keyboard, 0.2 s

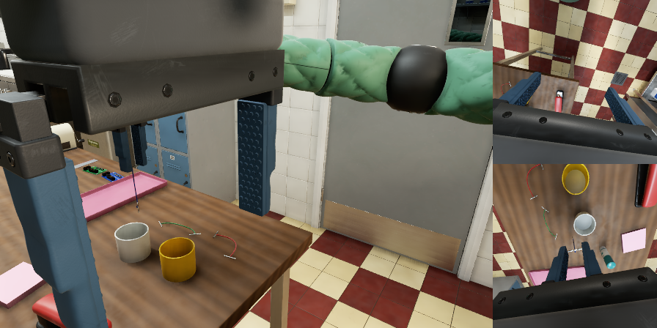R -202 213 551, 0 100 0, -49 0 -87, 25. L -31 101 152, 0 100 0, -60 0 -80, 110. Camera 1210, 0 37 93, 100 1 0

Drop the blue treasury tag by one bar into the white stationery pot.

R> a4 s17 x2
